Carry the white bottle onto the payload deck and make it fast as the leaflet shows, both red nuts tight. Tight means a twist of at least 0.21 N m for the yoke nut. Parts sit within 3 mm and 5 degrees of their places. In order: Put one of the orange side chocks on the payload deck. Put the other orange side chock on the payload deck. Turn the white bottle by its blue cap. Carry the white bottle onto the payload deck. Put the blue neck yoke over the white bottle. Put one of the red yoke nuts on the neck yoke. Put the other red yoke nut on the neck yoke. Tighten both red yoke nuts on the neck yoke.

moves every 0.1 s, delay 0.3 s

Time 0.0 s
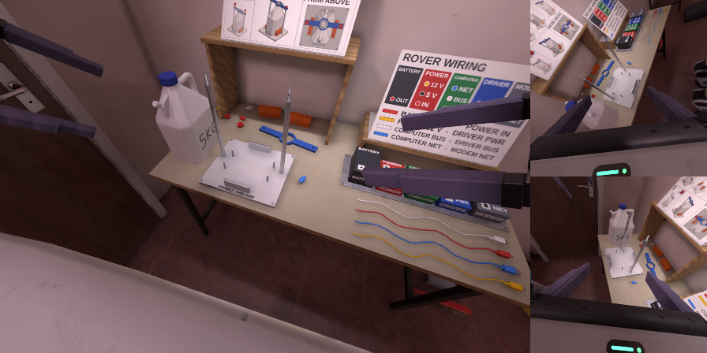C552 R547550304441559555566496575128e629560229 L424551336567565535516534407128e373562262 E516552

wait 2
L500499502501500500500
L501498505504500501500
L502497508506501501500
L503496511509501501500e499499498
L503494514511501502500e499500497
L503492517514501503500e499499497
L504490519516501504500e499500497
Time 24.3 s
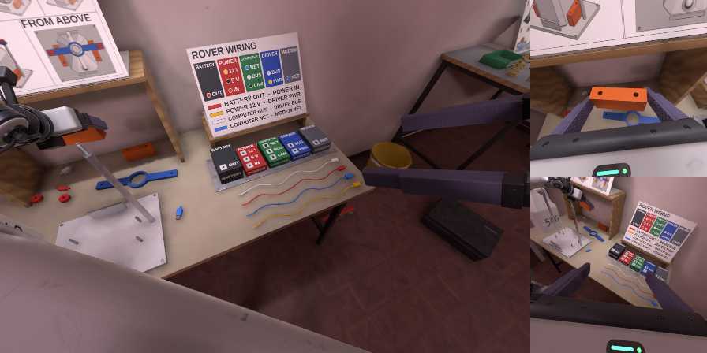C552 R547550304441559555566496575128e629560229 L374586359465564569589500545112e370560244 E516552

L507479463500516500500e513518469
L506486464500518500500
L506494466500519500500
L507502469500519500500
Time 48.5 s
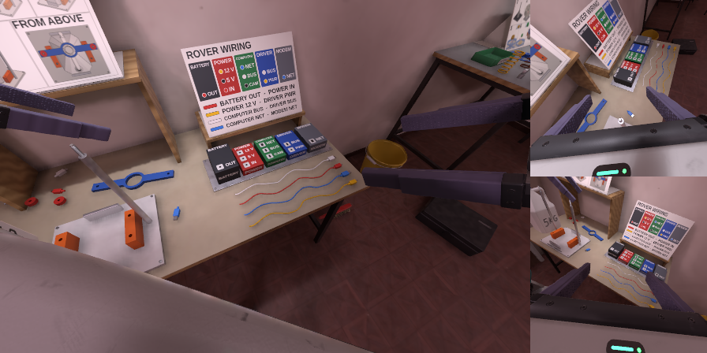C552 R547550304441559555566496575128e629560230 L417559331539573556582500443124e373567247 E516552

B477502435
L500500500 B475502429
L500500500 B474502425
R500500500 B473502423
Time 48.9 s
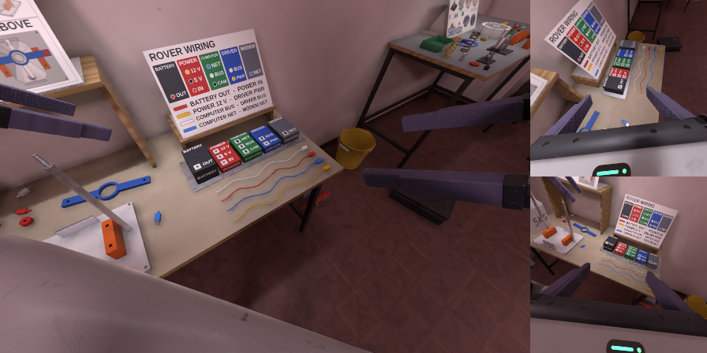C552 R547550303441559555566496575128e629560233 L417559331539573556582500443124e373567246 E516552

B473502423
L500499500 B474502425
R500500500 B475501428
B477501433
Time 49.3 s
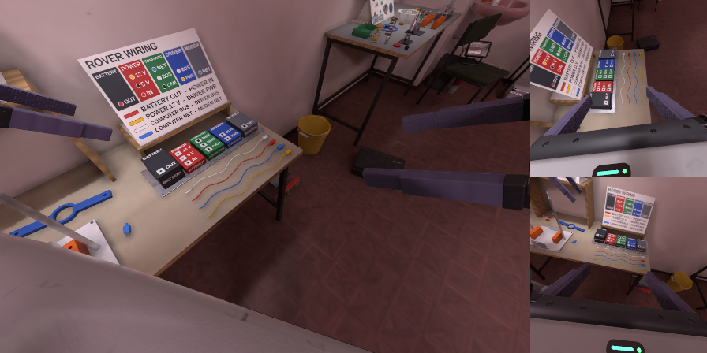C552 R547550303441558555566496575128e629560233 L417559331539573556582500443124e372567246 E516552

R500500500 B479501440
B482501448
L499501500 B485501458
R499500501 L499501500 B489501469
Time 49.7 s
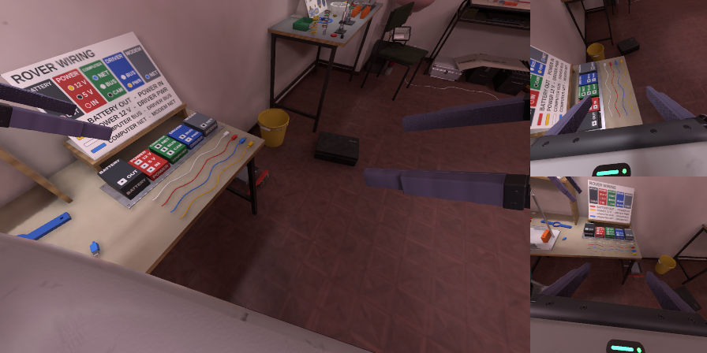C552 R547550303441558555566496575128e629560232 L417558331539573556582500443124e372567247 E516552

B493500480
L499500500 B497500491
L499500500 B495500500
L499500500 B487500507
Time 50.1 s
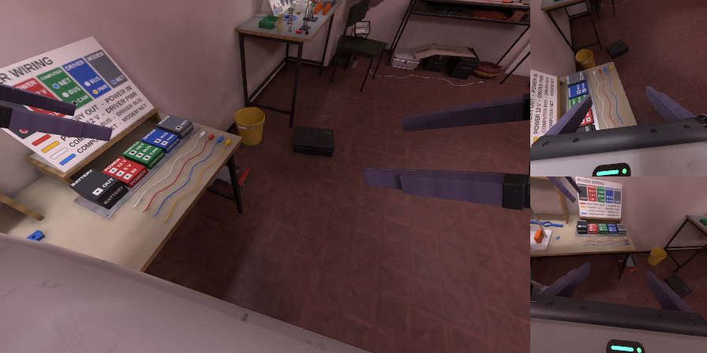C552 R547550304441558555566496575128e629560230 L417559331539573556582500443124e373567248 E516552

B476499512
R499499498 B465499516
B456499519
B449499523
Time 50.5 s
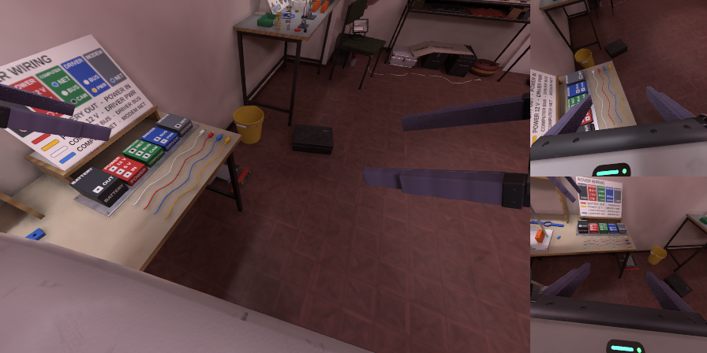C552 R547550304441559555566496575128e629560229 L417559331539573556582500443124e373567249 E516552

R499499499 L499500499 B442499526
B437499528
B435498529
L500499499 B434498530
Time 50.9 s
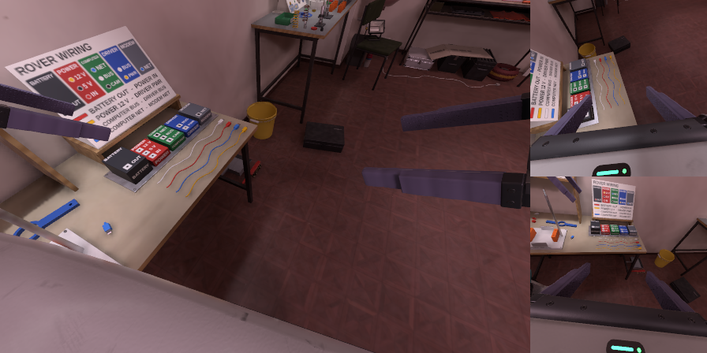C552 R547550304441559555566496575128e630560230 L417559331539573556582500443124e374567252 E516552

B434498531
R500500500 B435498530
B439498528
B444499525
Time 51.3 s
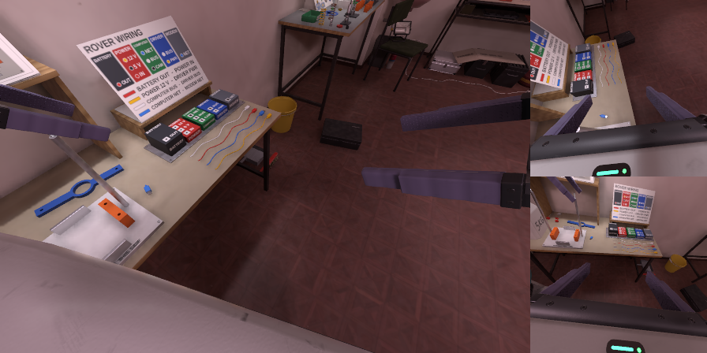C552 R546550304441559555566496575128e630560231 L417558331539573556582500443124e375568253 E516552

B451499522
B459499519
L501501501 B468500515
R501501501 B478500510
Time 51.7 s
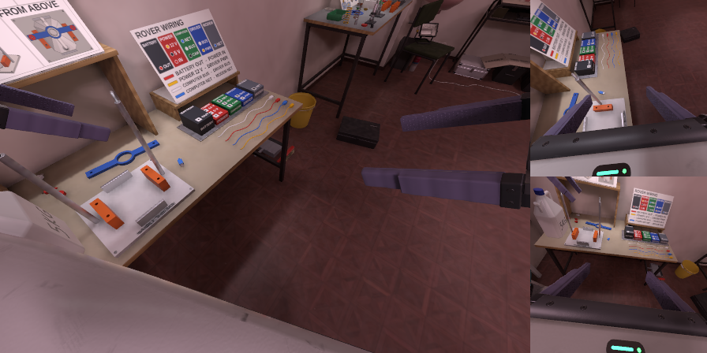C552 R546550304441559555566495575128e630560231 L417558331539573556582500443124e374568252 E516552

B489500505
B498500503
B503500507
B506500515
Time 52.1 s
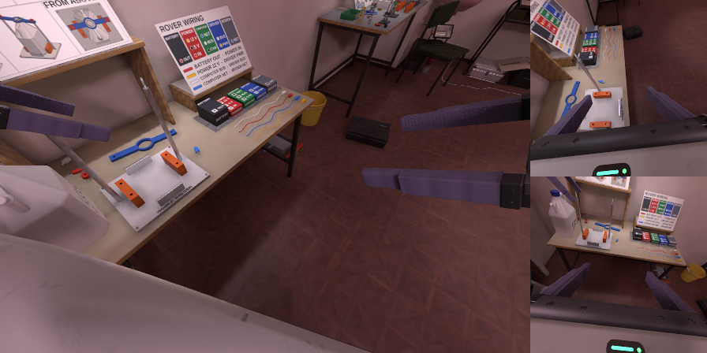C552 R547550304441559555566495575128e629560229 L417558331540572557582500443124e374568249 E516552

B509500524
L499500500 B511500532
B514501540
B517501546
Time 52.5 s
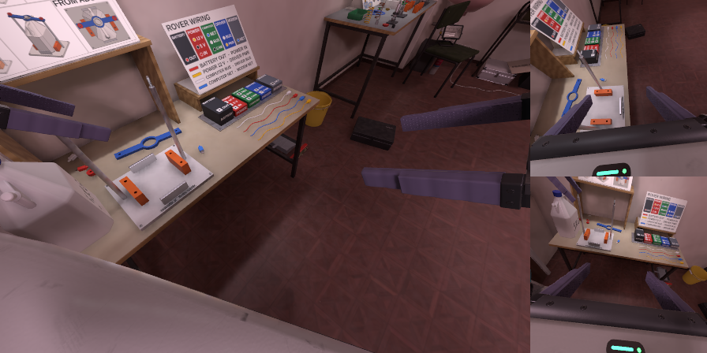C552 R546550304441558555566495575128e629560227 L417559331539573556582500443124e373568249 E516552

R499500501 B519501553
B521501559
L499500500 B523501564
L499500500500499500500 B525502569
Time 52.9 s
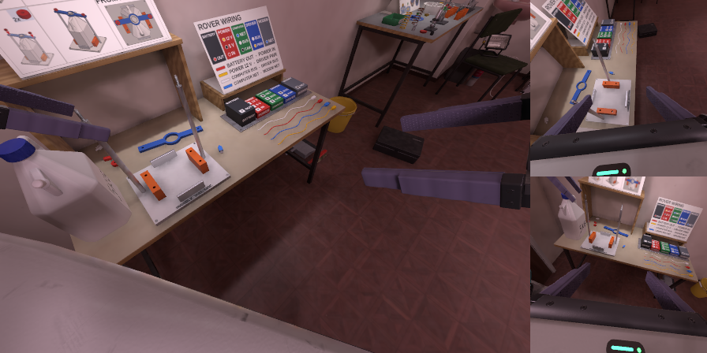C552 R546550304441559555566496575128e629560225 L417559331539573556582500443124e374568250 E516552

B527502573
B528502577
B529502579
B530502581
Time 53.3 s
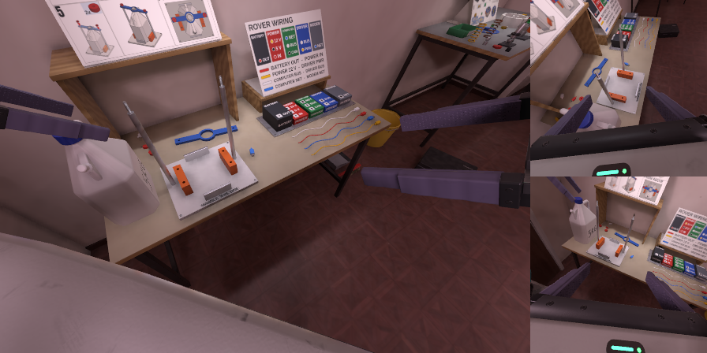C552 R546550304441559555566496575128e629560224 L417558330539573557583500444124e374568250 E516552

R499500500 B530502582
B530502583
L499500499 B530503582
B529503580
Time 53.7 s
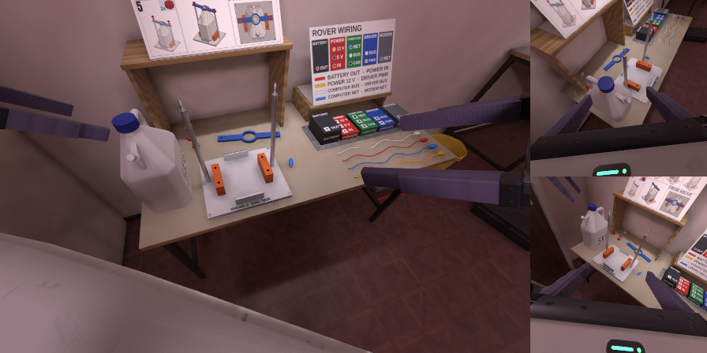C552 R546550304441559555566496575128e629560223 L417558330539572557583500444124e374568250 E516552

B528502577
B527501574
L501500500 B526501571
B525502567
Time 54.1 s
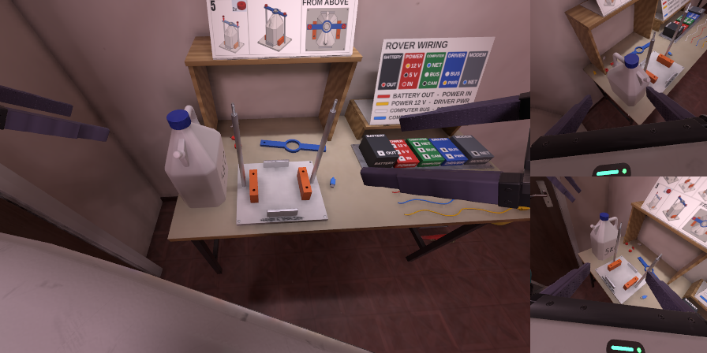C552 R546550304441559555566496575128e629560224 L416558330539573557583500444124e374568250 E516552

B523502561
B520501555
B517500549
R501499499 B515500542
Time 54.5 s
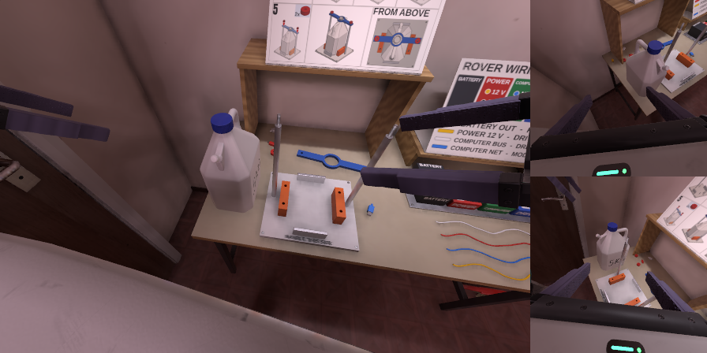C552 R546550304441559555566496575128e629560225 L417558330539573557583500444124e374568249 E516552

B513501534
L501500501 B510501526
B507500519
R501500499 L501500500500501500500 B504500511
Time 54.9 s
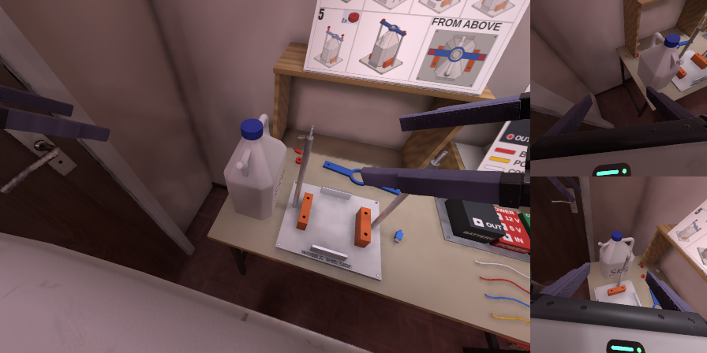C552 R546550304441559555566496575128e629560227 L417558330539573557583500444124e374568249 E516552

hold
hold
hold
hold
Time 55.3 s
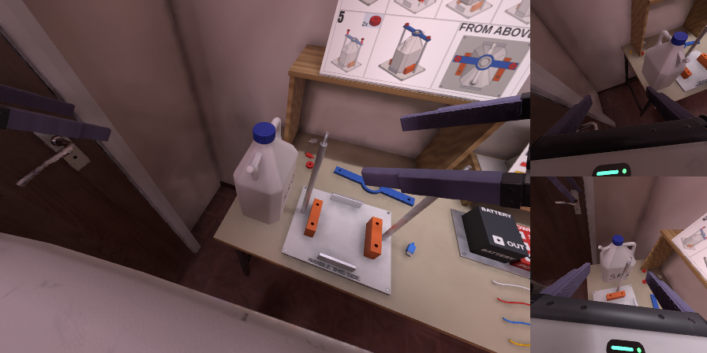C552 R547550304441559555566496575128e629560229 L417559331539573556582500443124e373568248 E516552

hold
L504500501501501499460
L510499502503503498460
L518498504506505496460
L526496507508507493500
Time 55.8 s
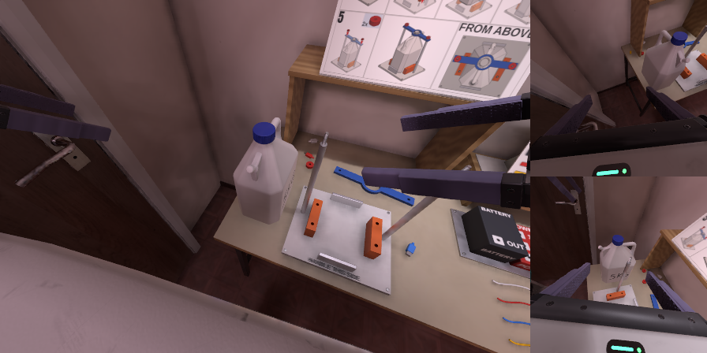C552 R547550304441559555566496575128e629560229 L417559331540573556582500443124e373568248 E516552

L534495508510509491460
L539495508511511490462
L542495507511512490500
L543495506510512490500
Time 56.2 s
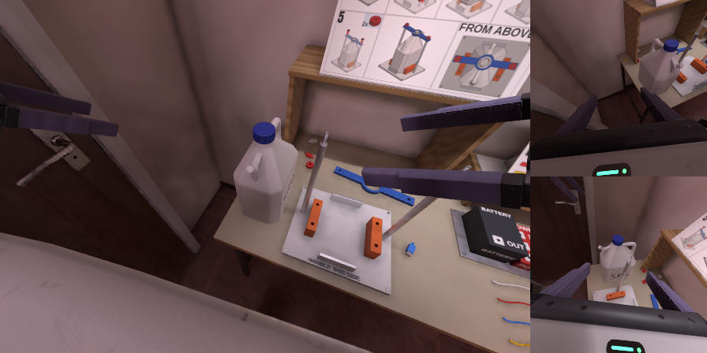C552 R547550304441559555566496575128e629560229 L424558333548565559578500437088e375571248 E516552

L544494505509513489500
L544493504509513488500
L545493503508513488500
L547493502507514489500e507506514
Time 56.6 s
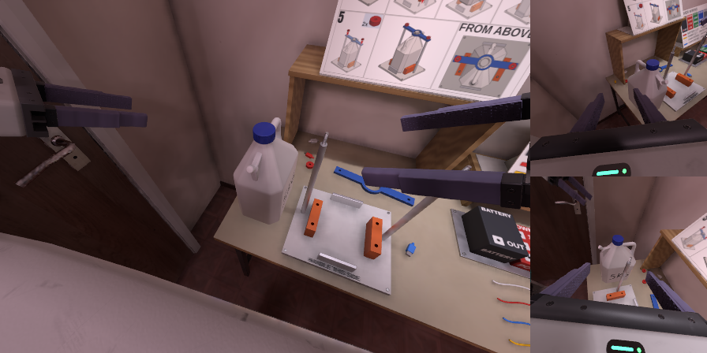C552 R547550304441559555566496575128e629560229 L442556336566548558566500425057e379578249 E516552

L548493501506515490500
L549493499505516490500
L551492497504516491500
L552492495503516492500
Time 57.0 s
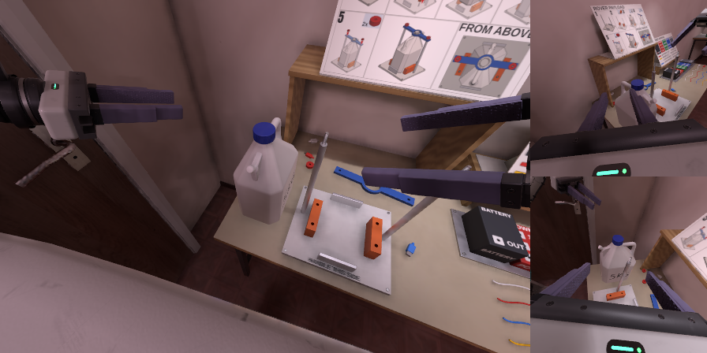C552 R547550304441559555566496575128e629560229 L462553337583529547549500413050e383582254 E516552

L553493493502517493500e523506539
L553493492501518495500e531506543
L553494492500518498500
L552495492500518500500
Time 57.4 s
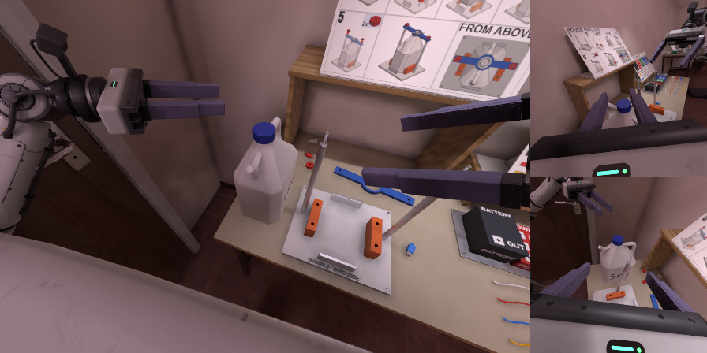C552 R547550304441559555566495575128e629560229 L485549336595515526527500404050e388583266 E516552

L550497493500517503500
L546499495501516506500
L541502497502515510500
L536505499502514512500
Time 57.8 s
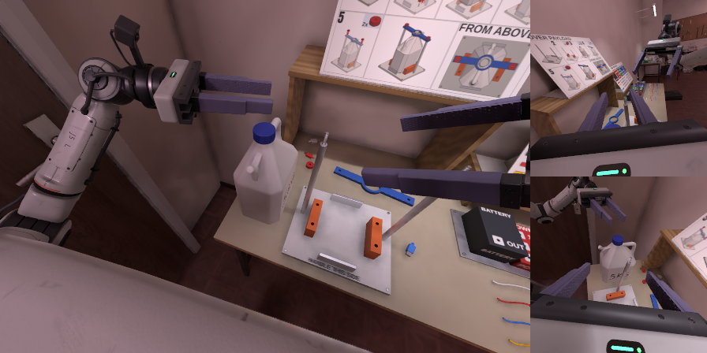C552 R547550304441559555566495575128e629560229 L508547333599511499499500400050e402584286 E516552

L530506502503511514500
L524508505505509515500
L519509506506508516500
L515509507506507516500
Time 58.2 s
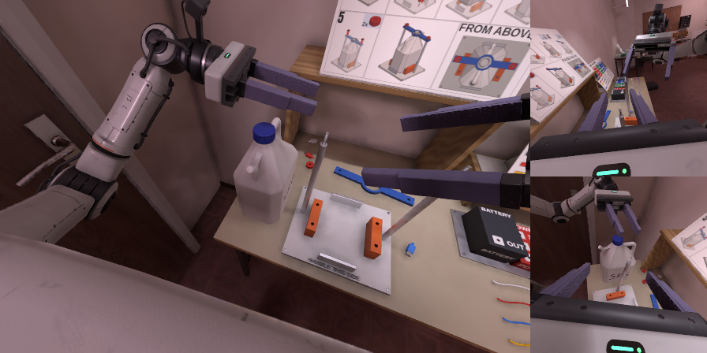C552 R547550304441559555566495575128e629560229 L526547331594523476476500403050e420576304 E516552

L511509509506506517500
R499500500500500500460 L508510510507505517500
R497499502499501499460 L507510510508504516500
R493499505498503499460 L505511511508504516500
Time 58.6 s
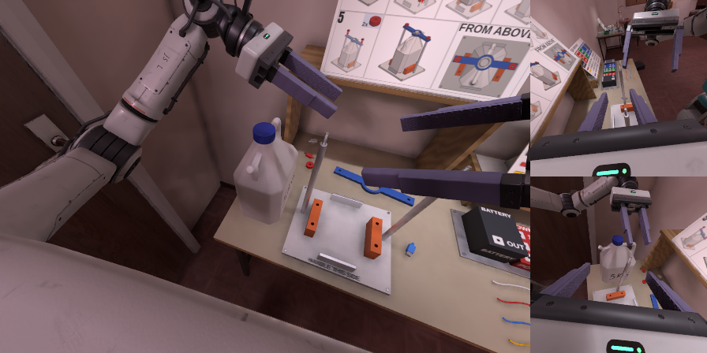C552 R547550304441559555566495575128e629560229 L535551333582546467463500407050e433562314 E516552

R486498510497506498460 L502511512509504517500
R480498514496509497477 L501510512509505516500
R475497518495512497500 L499510512509506516500
R471498520495514497500 L498510513509506515500
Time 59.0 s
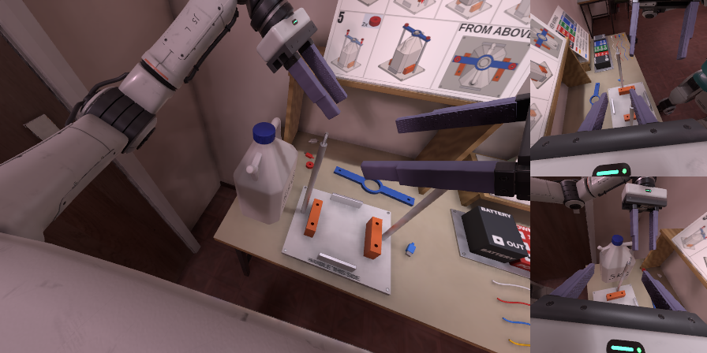C552 R545550305443560556567496574098e628559232 L538556338565568467456500410050e444548319 E516552

R470500521496515497500 L497510514510506515500
R469503520497515498500 L495510515510507514500
R470506520498515500500 L494509515510509513500
R471508520499516501500 L492509515510510513500
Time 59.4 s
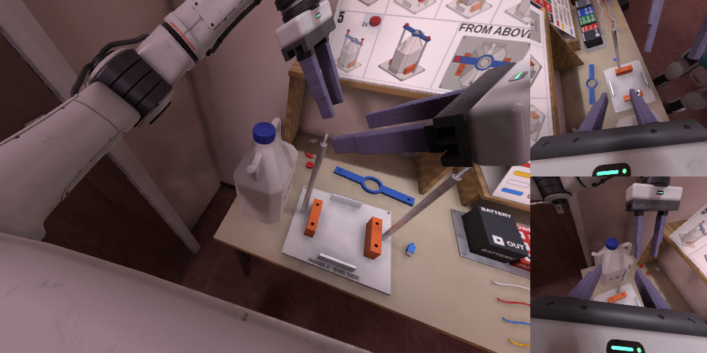C552 R534549312455567560579498562075e619552253 L538560343544586473448500415050e456535319 E516552

R471511520500516501500 L490509516511510512500
R471514519501516501500e464490524 L489509517511511511500
R471517519502516501500e468487520 L487509518510512510500
R472518518503515502500e467487517 L485509518510513509500
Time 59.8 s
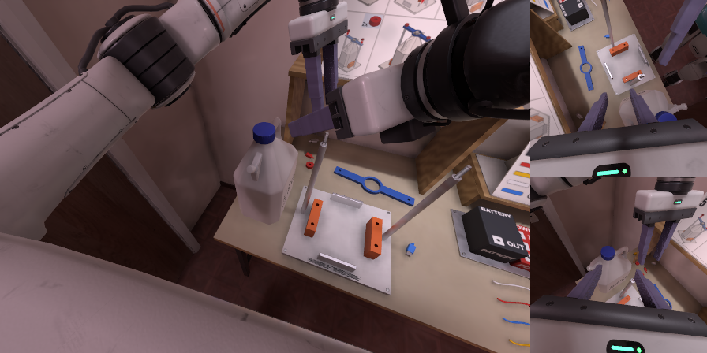C552 R521552321471570566591498542075e603546271 L535565350522596482437500422050e467526316 E516552

R476517516504513502500e471484513 L483509518510514507500
R480515514503511501500e476480510 L482508517509515506500
R486511509502507501500e483483507 L481508516508516505500
R491507505502504501500e489490504 L482507515507517504500
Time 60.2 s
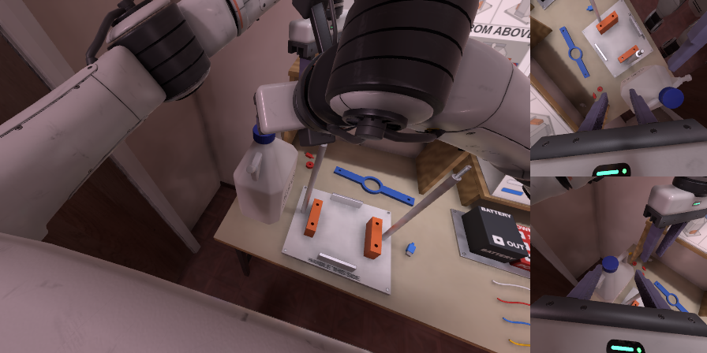C552 R509558330487567573598499518075e587540281 L530568357505600494424500435050e472523313 E516552

R496503503501502501500e495496502 L482506513506517503500
Re499500501 L483506509505517503500
L484505506504518502500
L486504503503518501500
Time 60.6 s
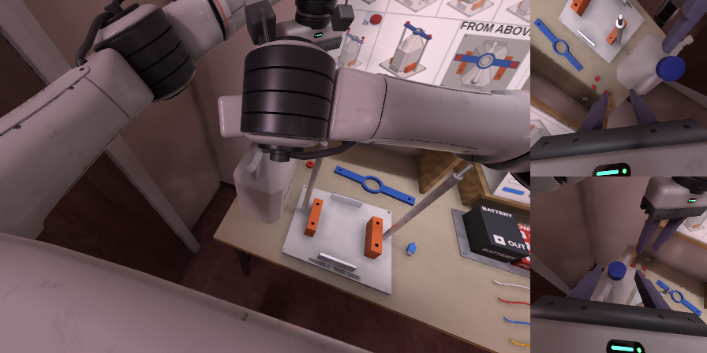C552 R502563334496564577600499506075e579533284 L522571364497600507410501456050e466525316 E516552

L487503499501518500500
L489502495499518500500
L491500492497518500500
L492499489496518500500
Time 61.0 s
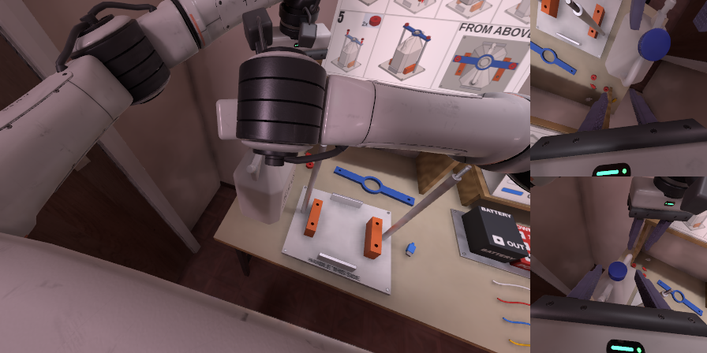C552 R502564334496564577600500505075e579534284 L515574367497599514402500482050e455527319 E516552

L493498486495518501500
L494498484494517501500e491493500
L496497484493515501500e493490499
L496497485494513502500e497490499
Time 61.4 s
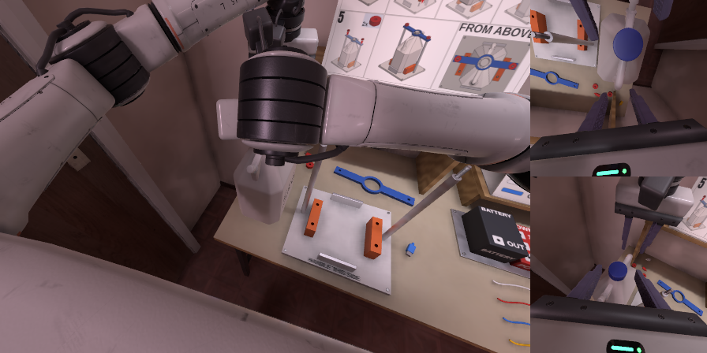C552 R502564334496564577600500506075e579534284 L510574364501599512400500509050e448529320 E516552

L497498489496509502500e499492499
L499499493497505501500e499494499
L499499497498503500500
L500500499
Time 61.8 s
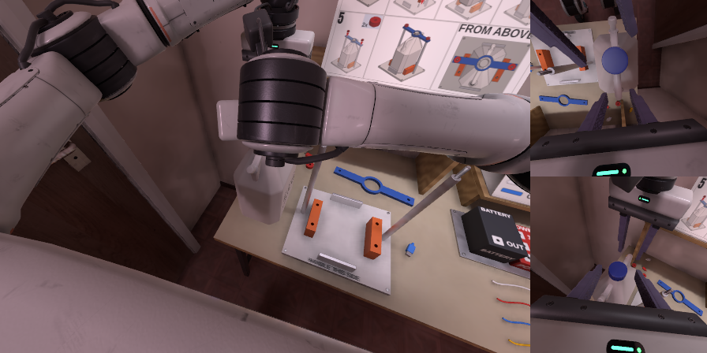C552 R502564334496564577600500506075e579534284 L508573357501600503405500533050e445526320 E516552

hold
hold
R500503502 L500505500
R500507505 L500511500500499500500
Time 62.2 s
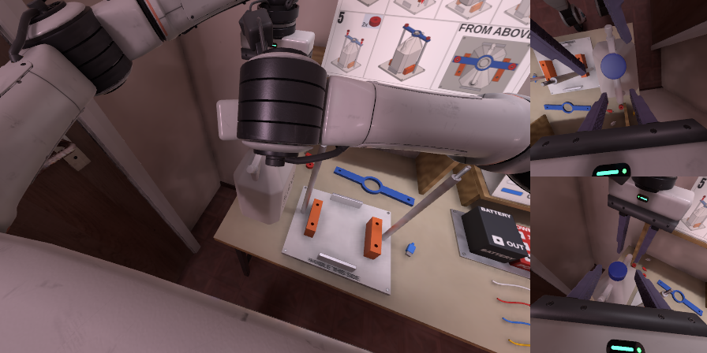C552 R502564334496564577600500506075e579534284 L508573356500600500407500538050e444524320 E516552

R500513510 L500519500
R500517513 L500523500
R499518513 L500522500500500501500
R500516513 L500518500
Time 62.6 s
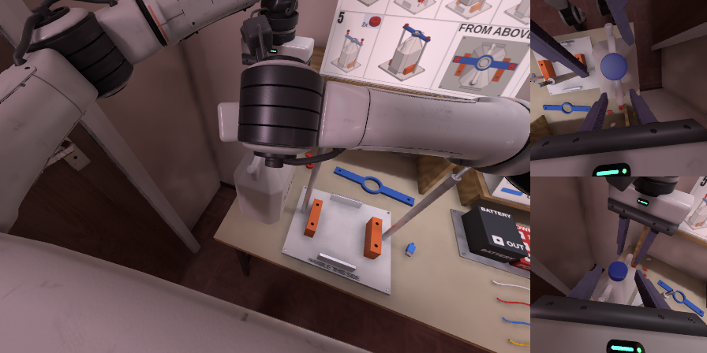C552 R502566336496564577600500506075e579534284 L508576355500600500407500537050e444525320 E516552

R500514510 L501513500
R500511508 L500508500
R499507505 L500504500
R499504503
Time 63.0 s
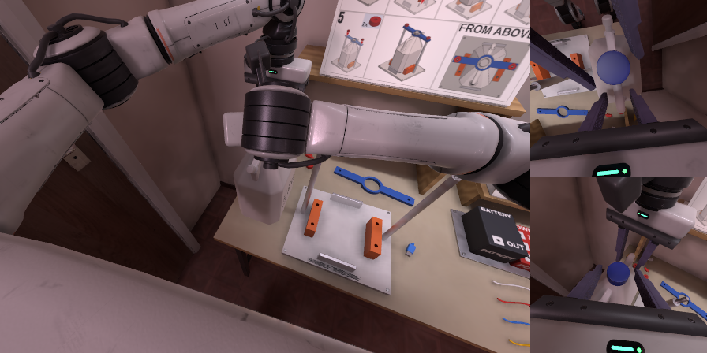C552 R502573342496564576600500505075e579538284 L508585355499600500407499537050e443530320 E516552

R500502501
hold
R500500500500500500460 L500499500500500500460
R500500500500500500460 L500499500500500500460
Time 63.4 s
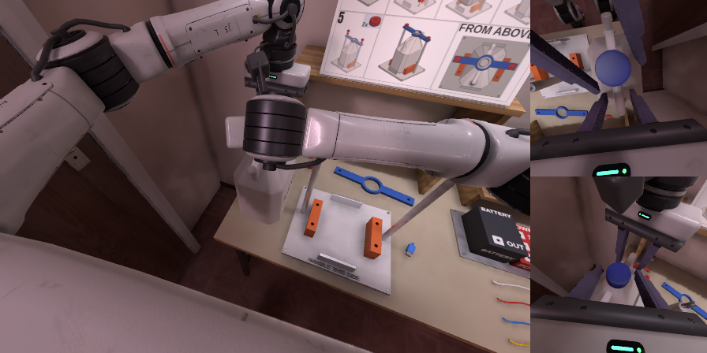C552 R502576344496564577600500506075e579540284 L508587355499600500407499537050e443531320 E516552

R500500500500500500460 L500500500500500500460
R500500500500500500460
R501500500500500500460 L500500500500500500460
R501500500500500500490 L500500500500500500475
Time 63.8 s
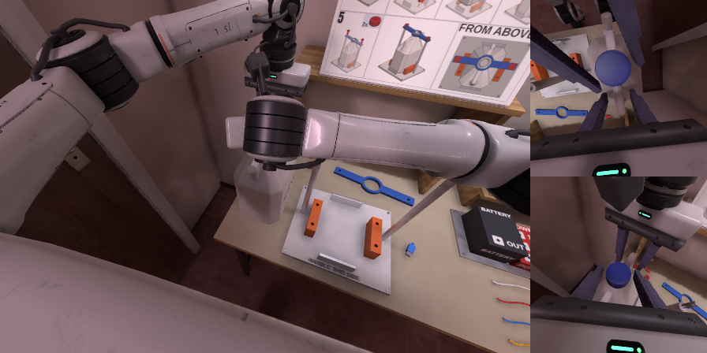C552 R502576344496564577600500506058e579540284 L508587355499600500407499537050e443531320 E516552

R501500500500500500490
R501500500500500500490
hold
hold
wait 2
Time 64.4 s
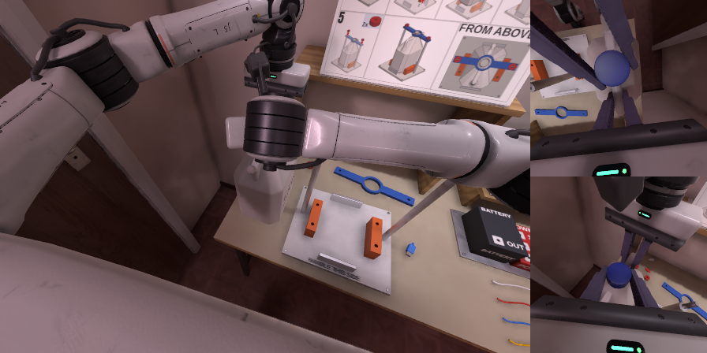C552 R502576344496564576600500506049e579540284 L508587355499600500407499537019e443531320 E516552

hold
R501497500 L501499500
R501495500 L501498500
R501492500 L501495500
R501488500 L501491500
R501484500 L501487500
R501479499501499500500 L501482499500499499500
R501475498502497500500 L501478498501497499500
R501473497503496501500 L500476497501496500500
R501471494502495501500 L499480497501494501500
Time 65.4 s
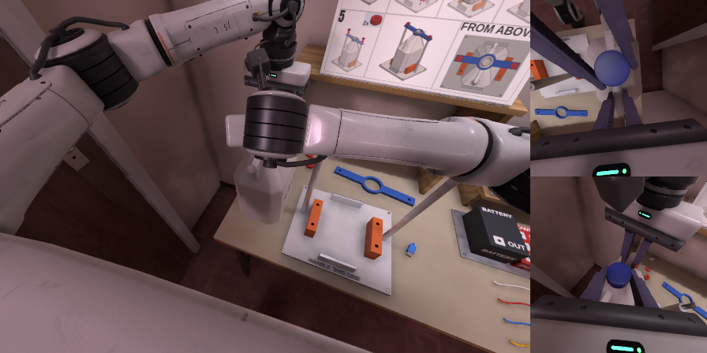C552 R502576343496565575600500506049e579539283 L508586355499600499407499537019e443530319 E516552

R502475494502493501500 L499478497501493500500
R502479494503491500500 L499481498502491499500
R503484494503490500500 L499486498502490499500
R503487494502490501500 L498490497500489500500
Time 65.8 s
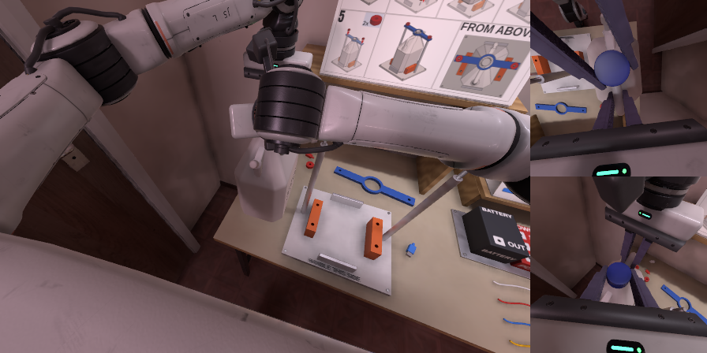C552 R502571343491566575599500512049e582537282 L508581355499600499405499531019e444528319 E516552

R502487494501490501500 L497491497500489500500
R501487494501490501500 L497490497500490500500
R501487495502490501500e518500491 L497490497501490499500
R501487495502489501500e517499491 L496490497501489500500
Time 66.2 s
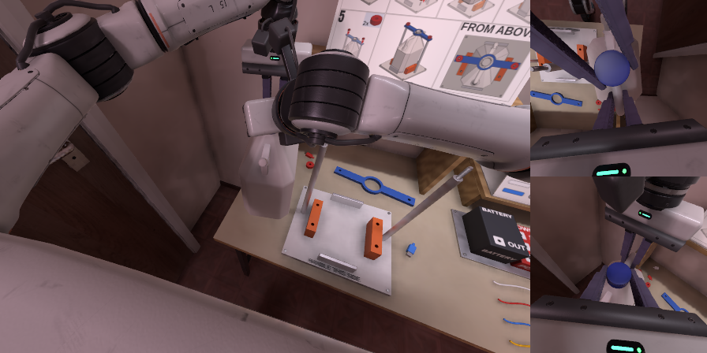C552 R504568342480565573596500527049e590537279 L507579355500600500401500516019e443527319 E516552

R501487495502489501500e516497491 L496490497500489500500
R500487495501490501500e514498492 L495490496500490500500
R500487495501490501500e511499493 L495490496501490499500
R499488495502489501500e510499493 L494491496501489500500
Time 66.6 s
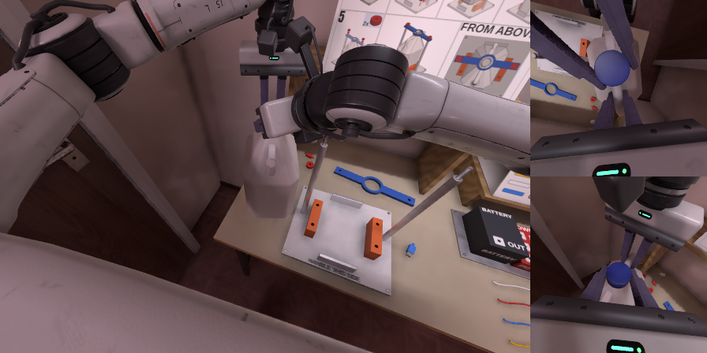C552 R505568341468565569590500543049e598538275 L506578355499600500400499499019e442526319 E516552

R499488496501490502500e510499493 L494491496500489500500
R499487495501490502500e508499494 L494490496500490500500
R499487494501490502500e507496495 L494491495500490500500
R499487495501489501500e506496496 L494491495501489499500
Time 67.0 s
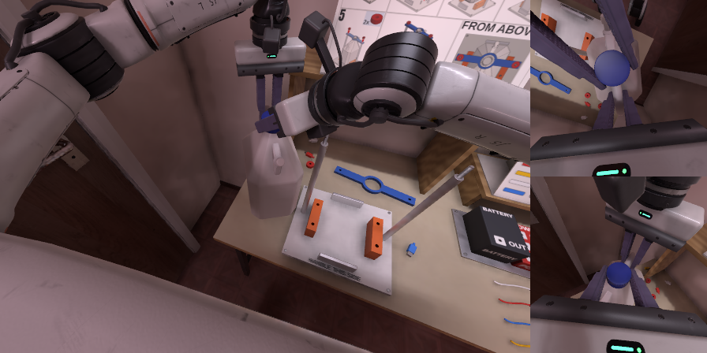C552 R505567341457566562582499558049e603539272 L504578354500600500402499482019e440527319 E516552

R498487495502489501500e504499497 L493490495501489499500
R498486495502490502500e505499496 L493490495501490500500
R498487495501490502500e504500497 L493491494500490500500
R498487495500490502500e501501499 L493491494500489500500
